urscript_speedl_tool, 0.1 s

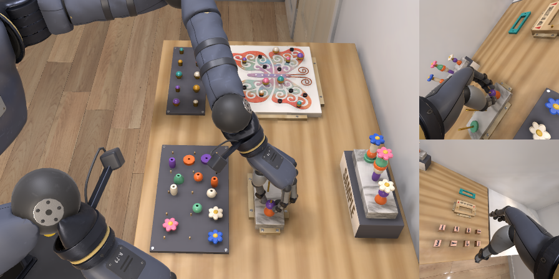R -78 647 299, 0 100 0, 91 0 -41, 96, tips 15 -12 123, 21 106 124, 4 106 125, -13 107 122, -28 104 102. L 130 839 608, 0 100 0, -90 0 44, 14, tips 15 -31 124, 24 -60 125, 6 -59 126, -10 -43 56, -22 -42 51. Camera 890, 0 73 68, 100 0 0

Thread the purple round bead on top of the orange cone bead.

speedl(in_tool([0.000, 0.000, 0.000, 0.00, 0.00, 0.00]), a=5) # right
rq_move(0) # right
set_thumb([0.000, 0.000, 0.000]) # right
set_index([0.000, 0.000, 0.000]) # right
set_middle([0.000, 0.000, 0.000]) # right
set_ring([0.000, 0.000, 0.000]) # right
set_little([0.000, 0.000, 0.000]) # right
speedl(in_tool([0.000, 0.000, 0.000, 0.00, 0.00, 0.00]), a=5) # left
rq_move(208) # left
set_thumb([0.000, 0.015, 0.003]) # left
set_index([0.001, -0.013, 0.002]) # left
set_middle([0.000, -0.014, 0.002]) # left
set_ring([0.000, 0.000, 0.000]) # left
set_little([0.000, 0.000, 0.000]) # left
